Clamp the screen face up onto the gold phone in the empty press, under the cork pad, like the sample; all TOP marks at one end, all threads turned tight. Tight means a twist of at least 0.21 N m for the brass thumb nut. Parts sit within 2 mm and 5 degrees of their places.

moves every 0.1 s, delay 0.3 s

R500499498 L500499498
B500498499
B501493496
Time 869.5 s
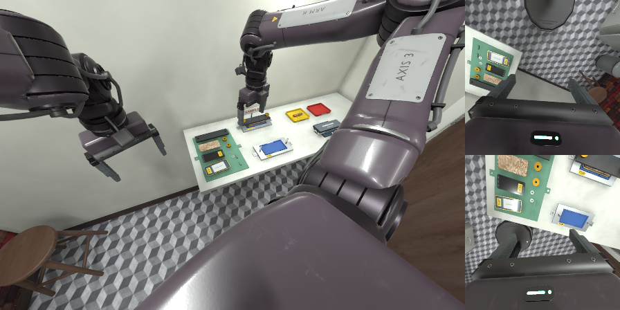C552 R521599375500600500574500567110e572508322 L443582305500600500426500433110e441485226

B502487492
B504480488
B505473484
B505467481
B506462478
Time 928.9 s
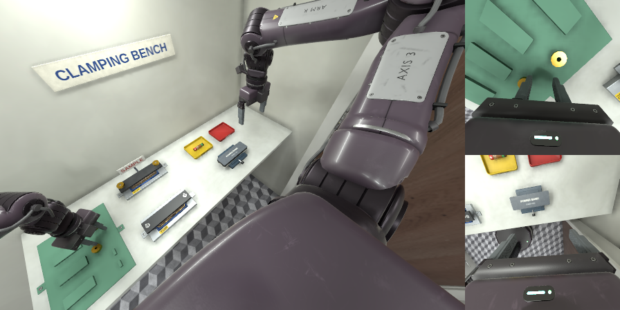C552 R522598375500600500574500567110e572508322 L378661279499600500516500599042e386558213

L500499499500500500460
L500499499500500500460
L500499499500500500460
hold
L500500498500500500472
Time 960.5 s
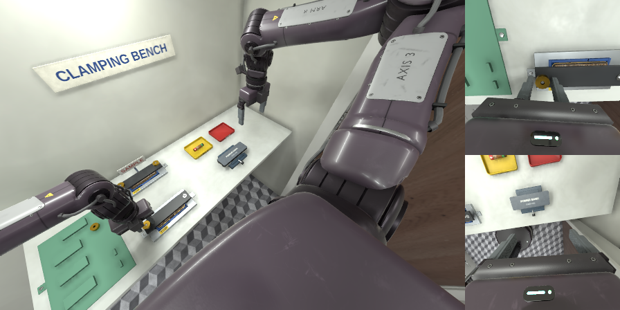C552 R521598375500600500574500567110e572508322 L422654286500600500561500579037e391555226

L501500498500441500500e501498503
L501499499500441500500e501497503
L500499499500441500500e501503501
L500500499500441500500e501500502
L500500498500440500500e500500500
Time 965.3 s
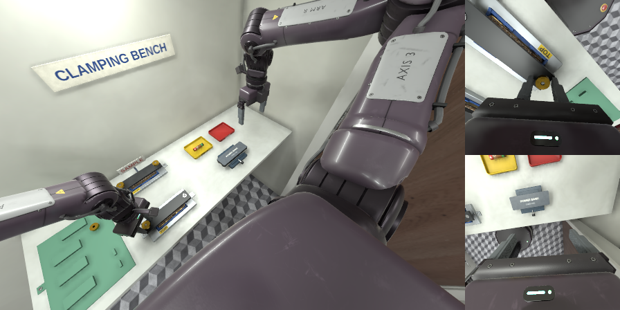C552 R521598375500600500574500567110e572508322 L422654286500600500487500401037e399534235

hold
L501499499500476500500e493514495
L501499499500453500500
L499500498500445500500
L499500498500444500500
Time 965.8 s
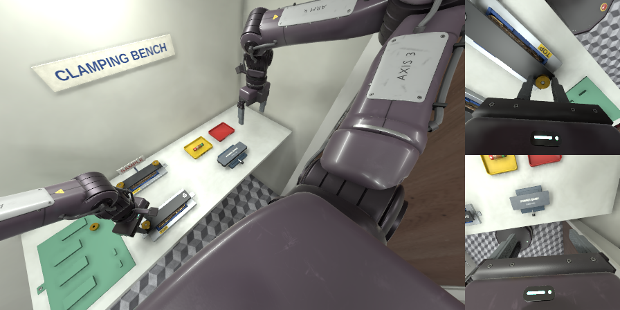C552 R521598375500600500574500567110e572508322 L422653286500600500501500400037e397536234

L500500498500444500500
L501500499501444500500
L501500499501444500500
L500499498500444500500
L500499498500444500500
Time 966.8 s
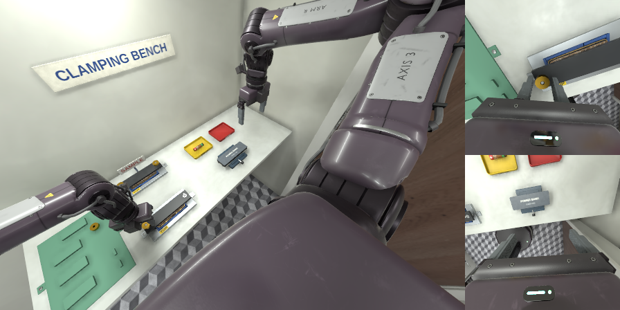C552 R521598375500600500574500567110e572508322 L422654286500600500585500553037e391553227

L500499499500444500500
L500499499500444500500e501509500
L500500499500444500500e501500502
L500499499500447500463e501496503
L500499499500462500500
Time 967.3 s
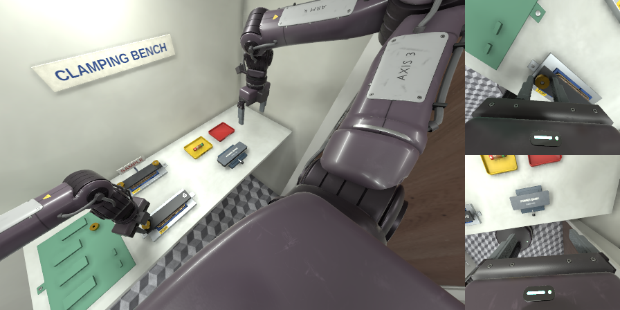C552 R521597375500600500574500567110e572508322 L422654286500600500495500600037e391559225

L501500498500478500500
L500500498500490500500
hold
hold
hold
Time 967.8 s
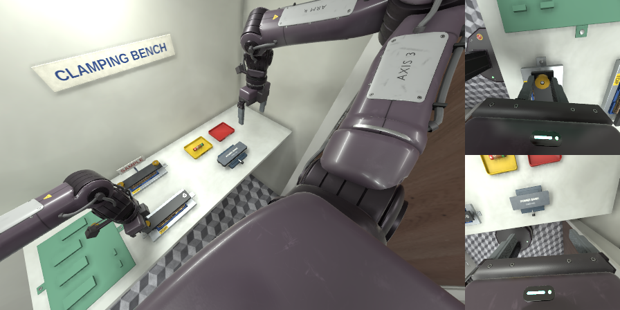C552 R521597375500600500574500567110e572508322 L422654286500600500439500579027e391559225

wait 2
L500499499500522500500
L500499499500545500500
L500499499500553500500e502488506
L500499499500553500500
L500499499500554500500
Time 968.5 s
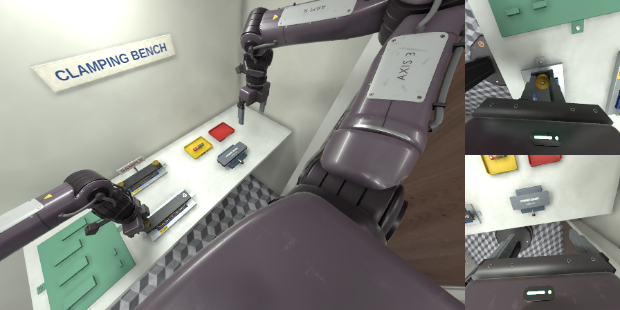C552 R521597375500600500574500567110e572508322 L422654286500600500468500595027e391557225

L500499499500554500500e503485508
L500499499500554500500
L500499499500554500500
L500499499500553500500
L500499500500553500500
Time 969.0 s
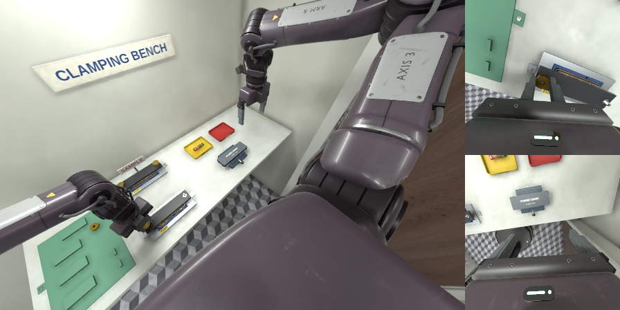C552 R521598375500600500574500567110e572508322 L422654286500600500563500577027e392549228

L500499500500554500500e507484510
L500499500500554500500
L500499500500553500500
L500499500500553500500
L500499500500554500500e506491506
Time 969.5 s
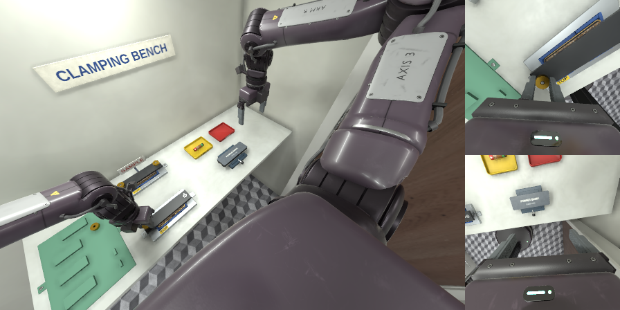C552 R521598375500600500574500567110e572508322 L422655286500600500599500487027e394542232

L500499500501554500500e504495504
L500499500501553500500e501500501
L500499499500551500510
L501499499500537500500
L501499499500521500500
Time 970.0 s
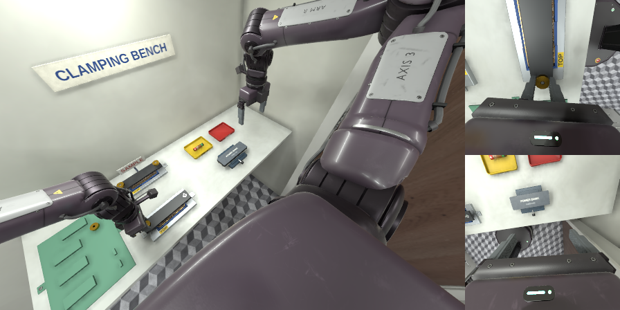C552 R521598375500600500574500567110e572508322 L422654286500600500542500409027e396538234

L501499499500510499500
hold
hold
hold
hold
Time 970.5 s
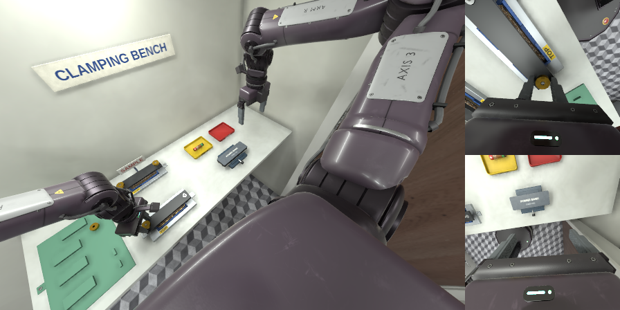C552 R521597375500600500574500567110e572508322 L422654286500600500504500400037e398535235

hold
L499490499501500500505
L496481499501497500500
L483481499500486500500
L469486498499473500500
L464492499500462500500
L466496499500455500500
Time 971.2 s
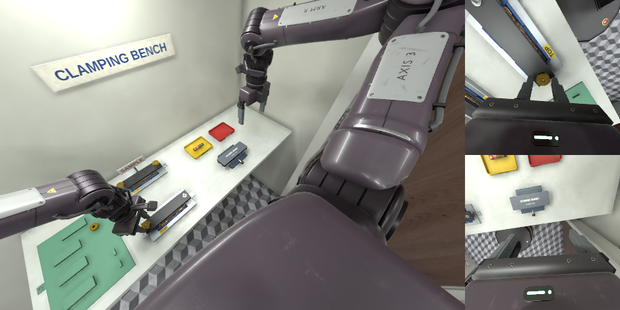C552 R521597375500600500574500567110e572508322 L421649286500600501509500400042e396532231

L468499499500452500500
L468499500500452500500
L468499499500452501500
L468499499500452501500
L468499498500452500500
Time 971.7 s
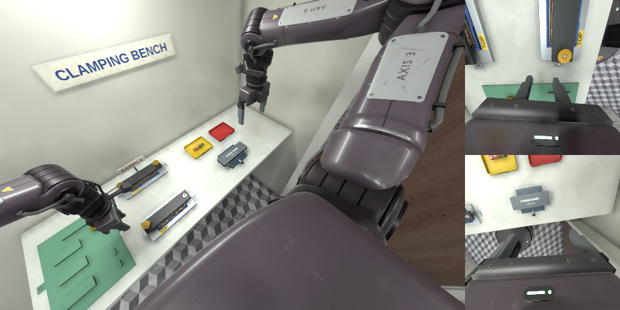C552 R522597375500600500574500567110e572508322 L402646286500600500577500436042e391537223

L468500498500452500500
L468500499500453500500
L468501500500453500500
L466502499500456501500
L465505499500462501500
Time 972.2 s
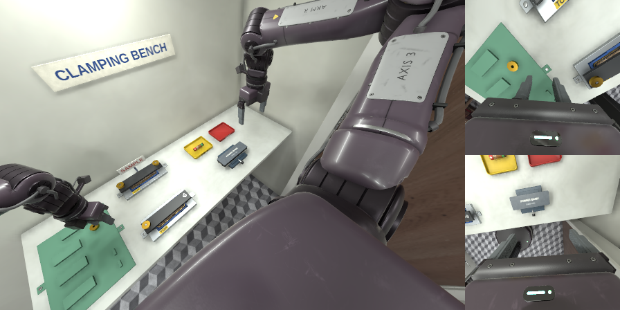C552 R522597375500600500574500567110e572508322 L385646286500600500598500522042e388544219

L474510499500477501500
L486513499501492500500
L494509499501499500500
hold
hold
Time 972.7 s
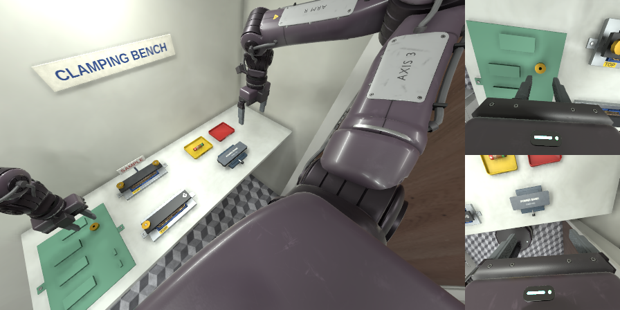C552 R522597375500600500574500567110e572508322 L369649287500600500565500576042e389551221

hold
hold
hold
L500507498
L500514498500499500500
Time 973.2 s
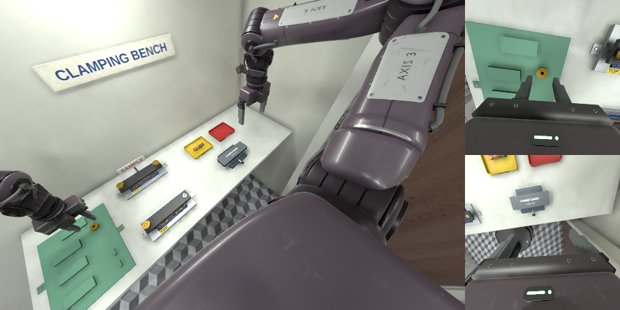C552 R522597375500600500574500567110e572508322 L367651287500600500565500576042e389551221

L501521498
L501523499
L501519498
L500512499
L500506498
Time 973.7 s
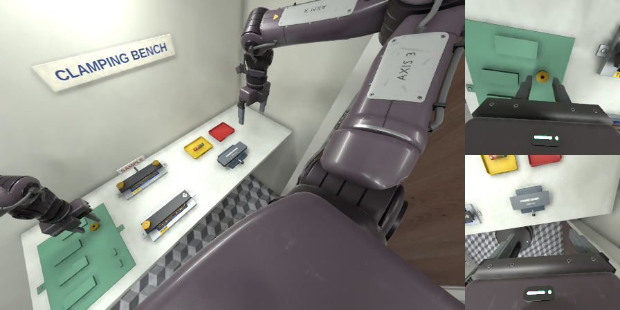C552 R522597375500600500574500567110e572508322 L368659286500600500565500576042e390556223

hold
L500500498
L500500499500500500460
L500499499500500500460
L501499498500500500460
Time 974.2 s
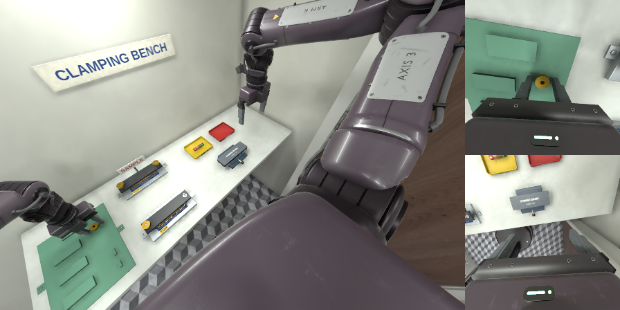C552 R522597375500600500574500567110e572508322 L367663286500600500565500576042e391558224

hold
hold
L500499499500500500471
hold
hold
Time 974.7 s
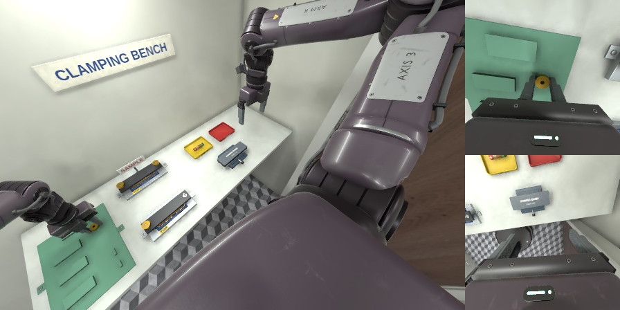C552 R522597375500600500574500567110e572508322 L368663286500600500565500576027e391558224

hold
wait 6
L501491498e501492501
L502482498500499500500
L507471501500494500500
L516465503500487500500
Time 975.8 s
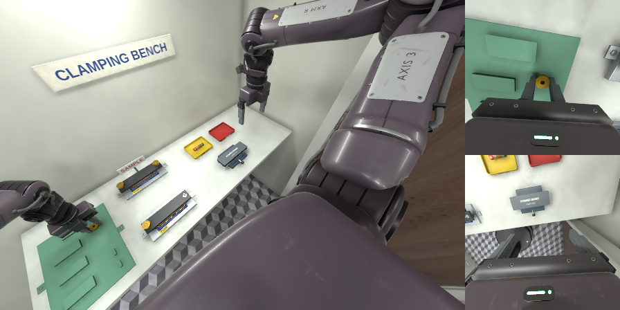C552 R522597375500600500574500567110e572508322 L368663286500600500565500576027e391557224

L528468508500474500500
L538478512500461500500
L543488514500456500500e504501511
L544494514500454500500e507496516
L544497514500453500500e509496519
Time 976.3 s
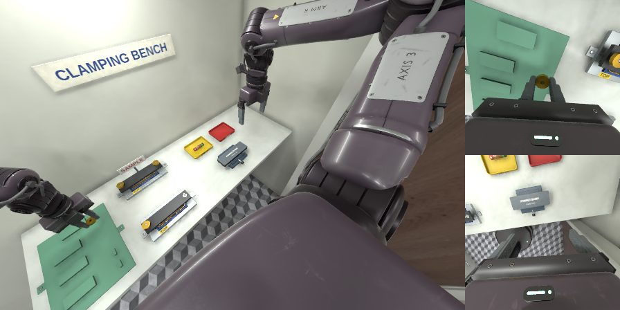C552 R522597375500600500574500567110e572508322 L377648290500600500539500592027e389551222

L544499514500453500500e511499521
L545500514500454499500e512499523
L545499514500454499500e514500523
Re496501503 L544499514500453500500e516499524
L543500513500453500500e517500524
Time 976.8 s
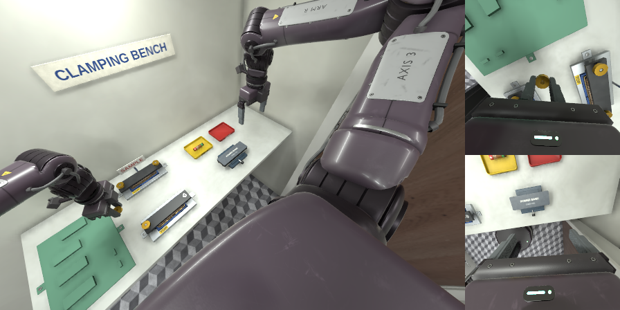C552 R522597375500600500574500567110e572507322 L401645298499600500455500589027e393549231

Re497500503 L544499514501454500500e519500524
Re497501503 L545500514500454500500e522500525
L544499514500453500500e525500526
Re497500502 L543499514500454500500e525504524
L544500514501461500500e526509522
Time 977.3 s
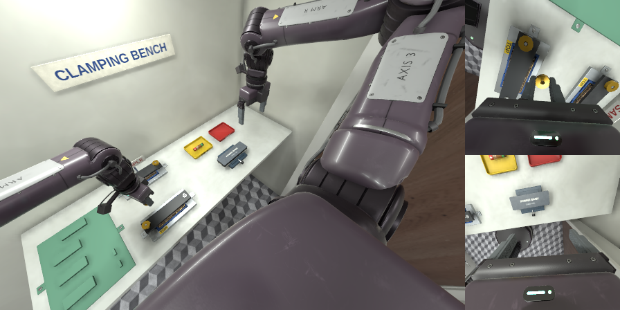C552 R521598375500600500574500567110e572508322 L425646307500600500403500523027e403549243

L542502513501470499500
L531504509501482499500
L518506505500492500500
L508504501
L502501499
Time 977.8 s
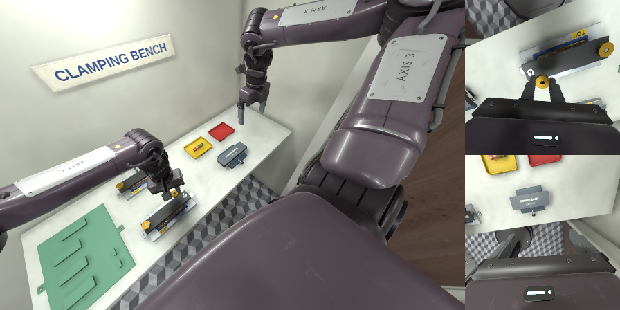C552 R521598375500600500574500567110e572508322 L448647315500600500411500455027e415553254

hold
hold
hold
L500501499500497500500
L500503499500495500500
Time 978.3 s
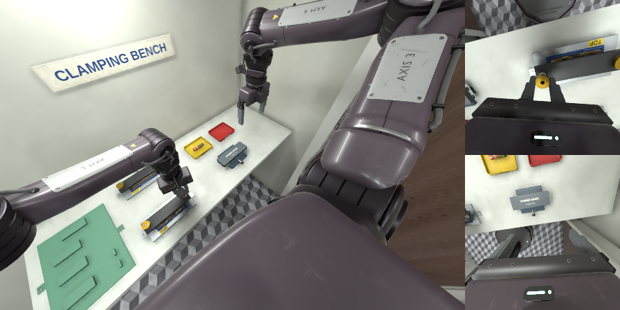C552 R521598375500600500574500567110e572508322 L451648316500600500413500451027e417554255

L500504499
L500504499
L500504498
L500504498
L500504499
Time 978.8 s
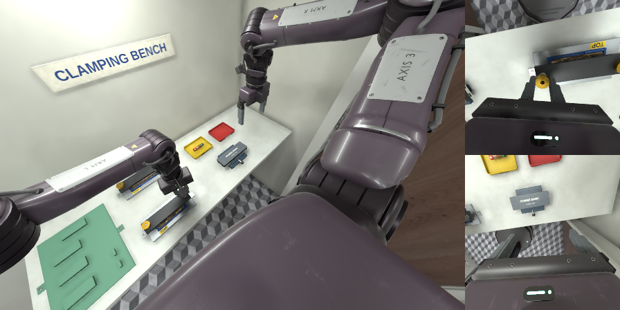C552 R521598375500600500574500567110e572508322 L451650316500600500415500448027e418556255

L500503499
L500502498
L501502498
hold
hold
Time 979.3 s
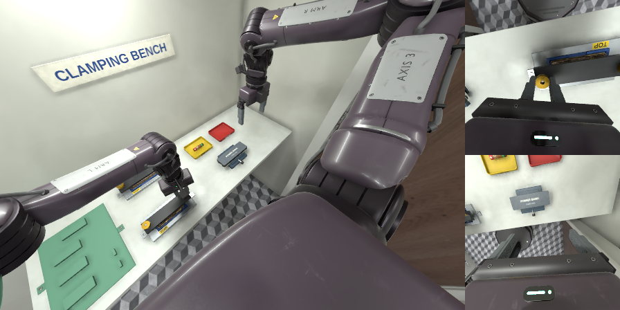C552 R521598375500600500574500567110e572508322 L451653316500600500415500448027e418557255

L501500499500525500500
L501500499500550500500e507485505
L501500499501559500500
L501500499500559500500
L501500499500559500500e509485505
Re495497500 L501500499500559500500
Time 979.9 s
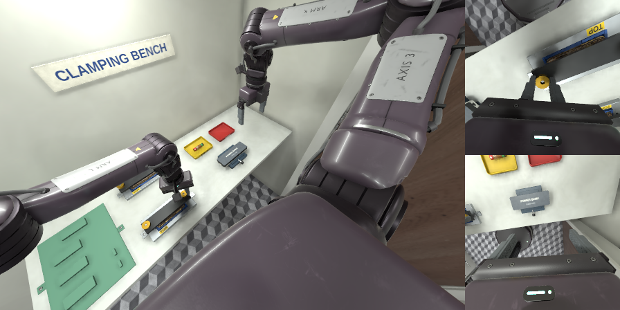C552 R521598375500600500574500567110e572508322 L451653316500600500400500493027e419552257

L501500499500560500500
L501501499500559500500e506492503
L500500499500559500500e501500501
L500500499500560499500e502502501
L500500499500559500500e502499501
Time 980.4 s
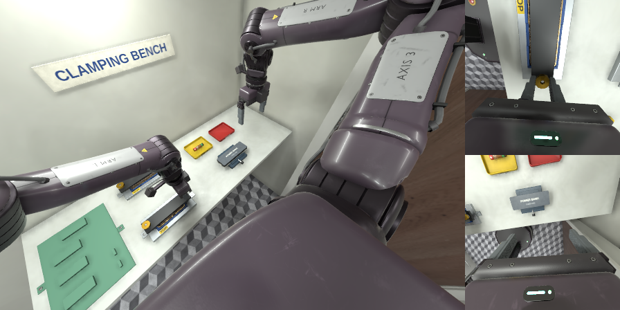C552 R521598375500600500574500567110e572508322 L451653316500600500450500587027e423544259

L500500499500559500500e504501502
L500500499500560500500e501502501
L500500499500559500500e501502501
L500500499500559500500e502500501
L500500499500560500500e502500501
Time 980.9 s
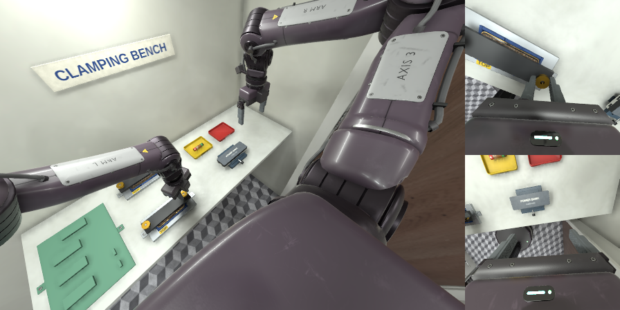C552 R521598375500600500574500567110e572507322 L451653316500600500556500583027e423544259

L500500499500559500500e501502501
L500500499500559500500e501503501
L500500499500559500500e501504501
L500500499500560500500e502503501
L500500499500560500500e502500501
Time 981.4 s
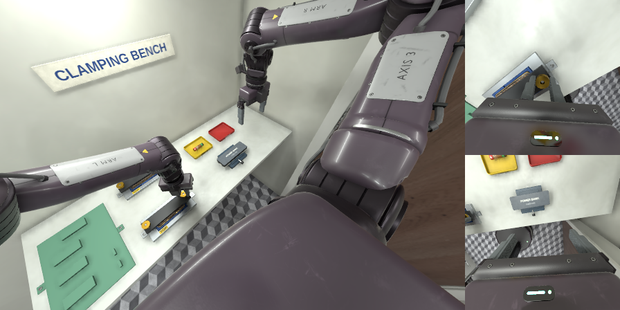C552 R521598375500600500574500567110e572508322 L451653316500600500599500485027e423544259

L500500499500559500500e504501502
L501500499500559500500e501503501
L501501499500556500510e501503501
L501501499499541500500
L501501499500523500500
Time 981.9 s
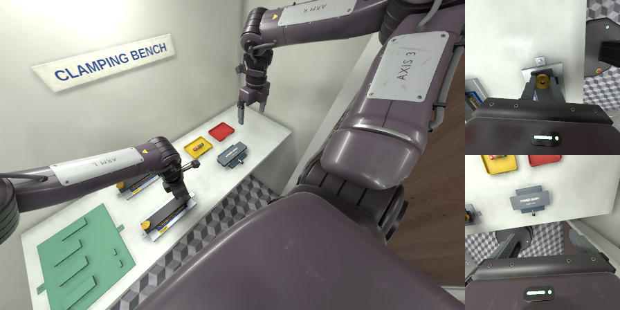C552 R521597375500600500574500567110e572508322 L451653316499600500530500404027e423543258

L501500499500510500500
hold
hold
hold
hold
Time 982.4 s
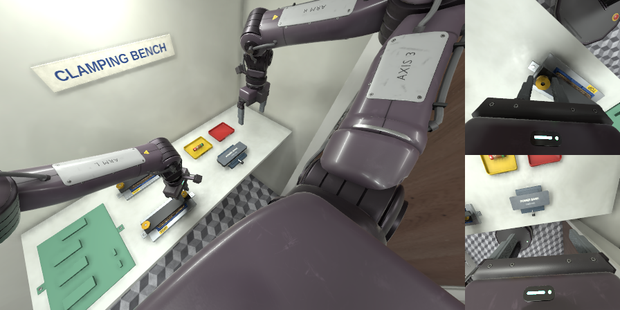C552 R521598375500600500574500567110e571508321 L451653316500600500477500403037e424542259

hold
hold
L500500499500475500500
L500499498500450500500
L499499498500441500500
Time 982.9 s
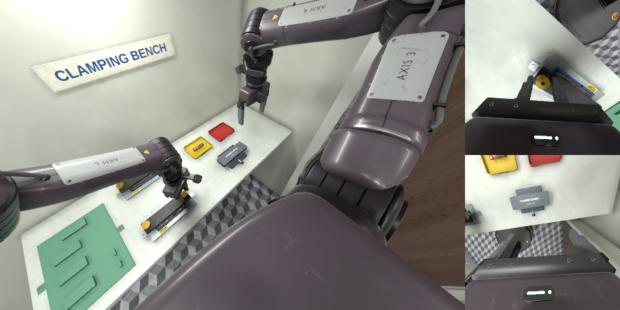C552 R521598375500600500574500567110e572508321 L451653316500600500477500403037e424542259

L499499499501441500500
L500499498501441500500
L500499498500441500500
L500499499500441500500
L500499499500440500500e500512499
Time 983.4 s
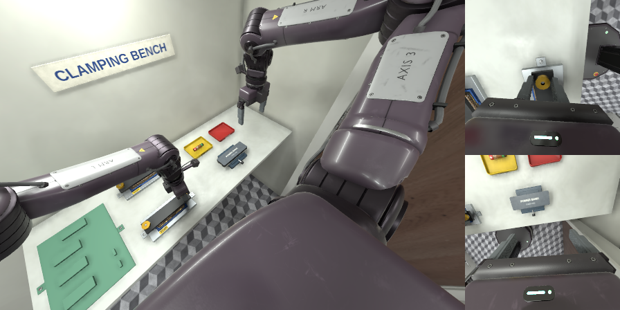C552 R521598375500600500574500567110e572508321 L451653316500600500572500431037e419551257

L500499498500440500500e501505500
L501499498500441500500e502503501
L501499498500441500500e503500502
L500499499500441501500e504502502
L500499499500441501500e503503501
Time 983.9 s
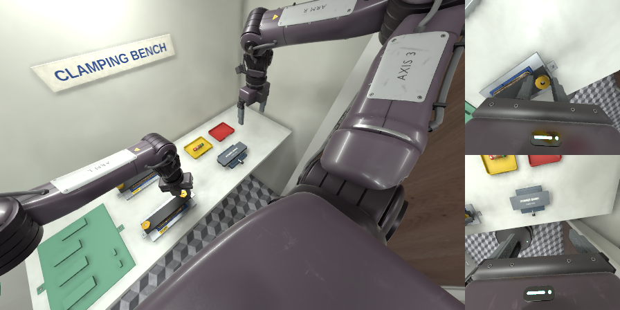C552 R521598375500600500574500567110e572507321 L451653316500600500594500535037e418557255

L500500498500441500500e502500501
L500499498501440500500e501497501
L500499499501440500500e502502502
L500499499500441500500e503502501
L499499498500441500500e503500502
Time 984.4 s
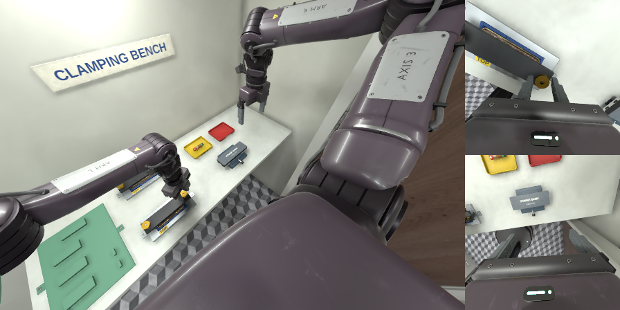C552 R521597375500600500574500567110e572507321 L451653316500600500509500600037e418556255

L500499498500440500500e502502501
L500500498500441500500e503502502
L500500498500441500500e503500502
L500499499500441500500e504500503
L500499499500440500500e503501501
